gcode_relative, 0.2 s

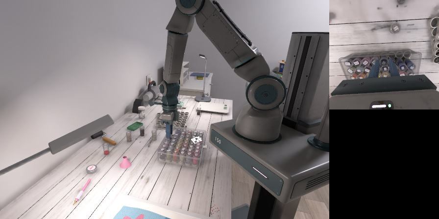R 272 -296 820, 1 1 -100, -62 -78 -1, 26. Base. Camera 612 454 1276, -36 -85 -37, -92 39 0

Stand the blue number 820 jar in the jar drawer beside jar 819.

G91 G1 X0.0 Y-0.3 Z-2.0 A0.0 B0.0 C0.0 S22.0
